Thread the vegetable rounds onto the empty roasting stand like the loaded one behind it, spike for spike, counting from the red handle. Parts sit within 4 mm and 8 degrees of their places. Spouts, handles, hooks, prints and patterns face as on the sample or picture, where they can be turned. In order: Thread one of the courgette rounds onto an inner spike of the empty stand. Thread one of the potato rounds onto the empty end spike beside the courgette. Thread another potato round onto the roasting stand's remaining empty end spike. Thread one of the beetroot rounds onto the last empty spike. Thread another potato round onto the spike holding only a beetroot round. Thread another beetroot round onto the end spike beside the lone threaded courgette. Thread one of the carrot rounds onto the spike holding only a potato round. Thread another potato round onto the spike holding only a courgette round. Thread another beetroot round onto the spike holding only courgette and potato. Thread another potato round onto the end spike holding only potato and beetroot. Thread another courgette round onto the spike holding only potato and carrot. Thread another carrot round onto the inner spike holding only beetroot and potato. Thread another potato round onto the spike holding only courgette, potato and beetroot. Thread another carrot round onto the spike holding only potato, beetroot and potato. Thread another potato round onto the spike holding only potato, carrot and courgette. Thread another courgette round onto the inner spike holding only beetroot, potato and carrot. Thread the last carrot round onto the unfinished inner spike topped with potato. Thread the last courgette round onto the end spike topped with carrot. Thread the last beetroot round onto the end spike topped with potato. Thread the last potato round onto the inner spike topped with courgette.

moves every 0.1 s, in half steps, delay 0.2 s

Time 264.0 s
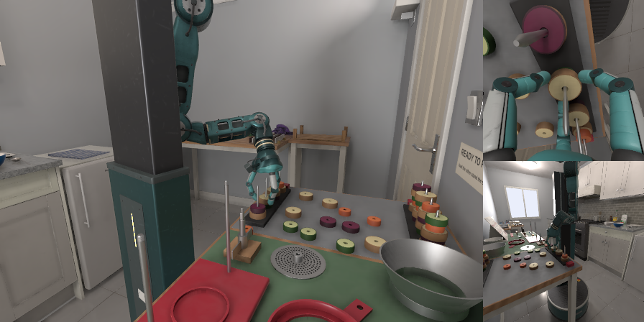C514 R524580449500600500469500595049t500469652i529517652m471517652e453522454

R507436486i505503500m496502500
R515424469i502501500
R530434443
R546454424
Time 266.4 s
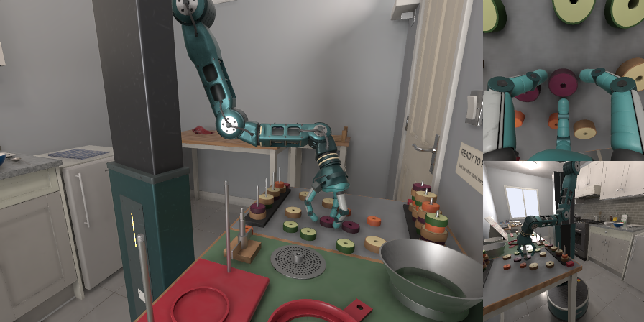C514 R567587424500600500468500595053t500465652i530517652m470517652e497519452

R500500500t500504500i496498500m504498500
Rt500504500i496498500m504498500
Ri496498500m504498500
R500496500t500499500i499500500m501499500
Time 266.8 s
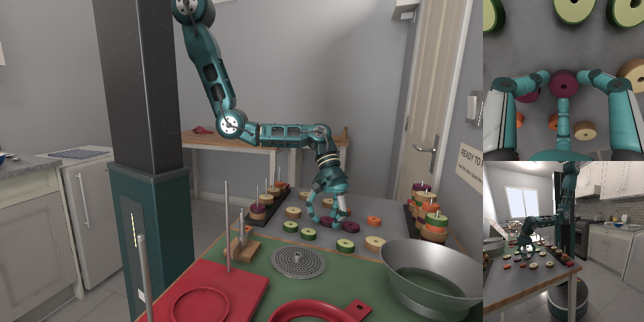C514 R567587424500600500468500595044t500470652i526515652m474515653e497519452

R497480503t500508497i489494495m512493495
R491458505t500517494i479488490m522487489
R472438519t500523491i472484485m528484484
R448428531t500522491i474485486
R427428544
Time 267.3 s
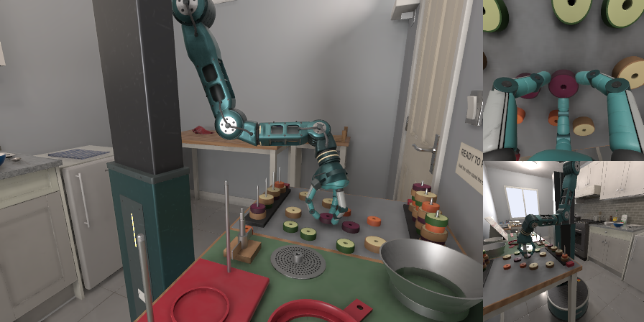C514 R566581425500600500469500595040t500471652i524514651m476514652e493520453

R418432549
R414438553
R412442554
R409446554
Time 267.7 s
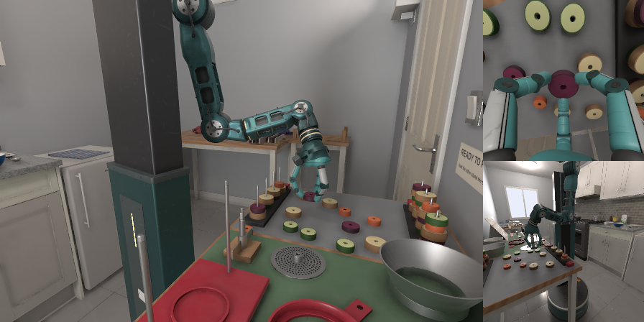C514 R551567434501600500469501595039t500471652i524514651m476514652e479523457

R409450554
R414462550
R426478545
R449500530
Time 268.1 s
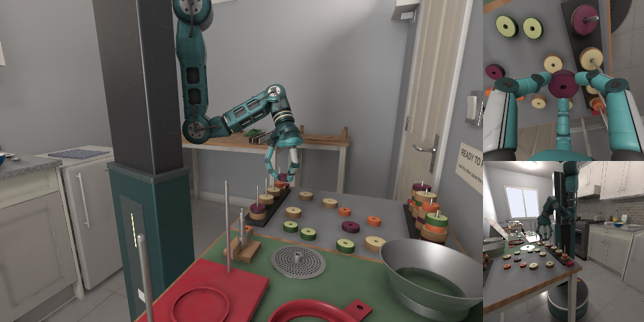C514 R533556445501600500468501595039t500471652i524514651m476514652e464523456

R475516516
R491516505
hold
hold
